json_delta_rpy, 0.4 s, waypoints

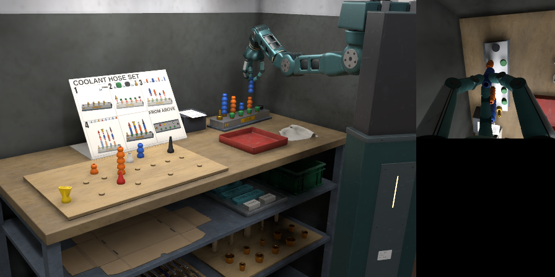R 751 146 200, 19 -1 -98, -98 7 -19, 13, tips 0 -12 151, 13 8 152, -14 8 152. Base. Camera -1176 791 548, 93 -21 -31, -22 -98 2

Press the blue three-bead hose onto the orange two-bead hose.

{"arm": {"position": {"x": 2.1, "y": -0.7, "z": -2.3}, "rotation": {"roll": 0.0, "pitch": -0.5, "yaw": 0.1}, "grip": 0.15, "thumb": {"thumb_x": 0.0, "thumb_y": 22.1, "thumb_z": -13.1}, "index": {"index_x": -36.0, "index_y": -16.0, "index_z": -30.0}, "middle": {"middle_x": 35.9, "middle_y": -17.0, "middle_z": -29.9}}}
